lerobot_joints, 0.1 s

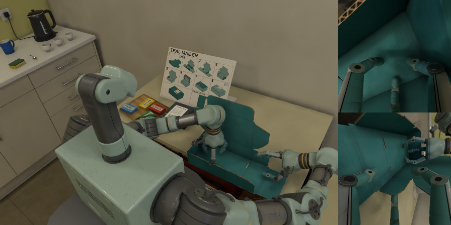R joints 51 25 -37 44 139 -112 -17, 560 -153 58, -15 85 -50, 62 48 63, 80, tips 0 -48 147, 42 24 146, -42 24 147. L joints 49 12 -55 87 97 -134 19, 501 56 18, 0 -1 -100, -7 100 -1, 56, tips 0 37 147, 31 -17 147, -31 -17 147. Torso joints 398. Base. Camera -177 -408 951, 53 56 -63, 66 -74 -11
{"right_j1.pos": 50.6, "right_j2.pos": 24.9, "right_j3.pos": -36.9, "right_j4.pos": 44.2, "right_j5.pos": 139.0, "right_j6.pos": -112.2, "right_j7.pos": -17.3, "right_grip.pos": 57, "right_thumb_x.pos": 0.0, "right_thumb_y.pos": -48.2, "right_thumb_z.pos": 146.7, "right_index_x.pos": 42.1, "right_index_y.pos": 24.1, "right_index_z.pos": 146.2, "right_middle_x.pos": -41.5, "right_middle_y.pos": 24.0, "right_middle_z.pos": 146.8, "left_j1.pos": 49.0, "left_j2.pos": 12.3, "left_j3.pos": -55.2, "left_j4.pos": 86.6, "left_j5.pos": 96.6, "left_j6.pos": -134.0, "left_j7.pos": 18.9, "left_grip.pos": 39, "left_thumb_x.pos": 0.0, "left_thumb_y.pos": 37.5, "left_thumb_z.pos": 146.9, "left_index_x.pos": 30.5, "left_index_y.pos": -17.4, "left_index_z.pos": 146.7, "left_middle_x.pos": -31.3, "left_middle_y.pos": -16.8, "left_middle_z.pos": 146.5, "t1.pos": 398.4, "forward.pos": 0.0, "left.pos": 0.0, "turn_left.pos": 0.0}

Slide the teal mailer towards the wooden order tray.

{"right_j1.pos": 46.8, "right_j2.pos": 28.2, "right_j3.pos": -37.2, "right_j4.pos": 52.9, "right_j5.pos": 140.9, "right_j6.pos": -112.8, "right_j7.pos": -14.2, "right_grip.pos": 56, "right_thumb_x.pos": 0.0, "right_thumb_y.pos": -48.5, "right_thumb_z.pos": 146.7, "right_index_x.pos": 41.8, "right_index_y.pos": 23.9, "right_index_z.pos": 146.2, "right_middle_x.pos": -41.3, "right_middle_y.pos": 23.7, "right_middle_z.pos": 146.8, "left_j1.pos": 48.0, "left_j2.pos": 11.7, "left_j3.pos": -54.9, "left_j4.pos": 85.0, "left_j5.pos": 94.3, "left_j6.pos": -133.0, "left_j7.pos": 16.8, "left_grip.pos": 42, "left_thumb_x.pos": 0.0, "left_thumb_y.pos": 37.5, "left_thumb_z.pos": 147.9, "left_index_x.pos": 33.5, "left_index_y.pos": -14.2, "left_index_z.pos": 147.7, "left_middle_x.pos": -33.6, "left_middle_y.pos": -18.5, "left_middle_z.pos": 147.5, "t1.pos": 398.0, "forward.pos": 0.0, "left.pos": 0.0, "turn_left.pos": 0.0}
